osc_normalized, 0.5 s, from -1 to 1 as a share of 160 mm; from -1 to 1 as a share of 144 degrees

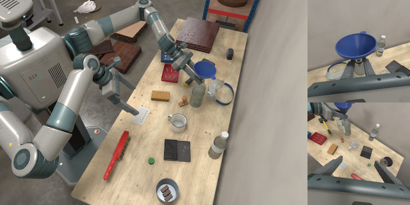R 525 153 370, 38 41 -83, 73 -69 0, 128. L 662 514 287, 83 9 -54, 11 -99 0, 30. Camera 929 -222 1056, -38 48 -79, 78 62 0

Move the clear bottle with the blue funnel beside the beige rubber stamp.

[0.000, -0.001, 0.000, 0.000, 0.000, 0.000, -1.00, 0.008, 0.019, -0.412, 0.003, 0.000, 0.003, 0.58]
